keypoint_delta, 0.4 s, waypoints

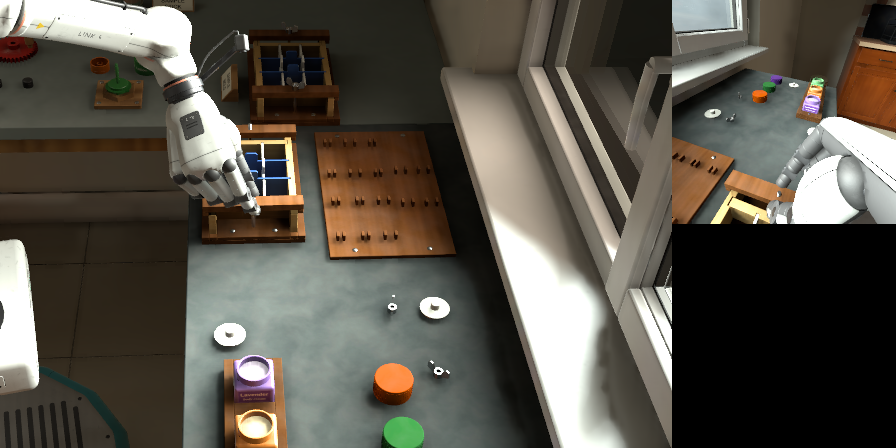R -82 1061 1283, 45 89 6, 10 1 -100, 7, tips 21 46 176, 22 85 178, 9 64 89, -14 61 80, -31 60 72. Base. Camera 1131, 4 65 76, 100 -5 0

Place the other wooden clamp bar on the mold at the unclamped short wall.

R500500500500500505500500496t501497500i500502501m500500500r500500500l501500500 B500500500
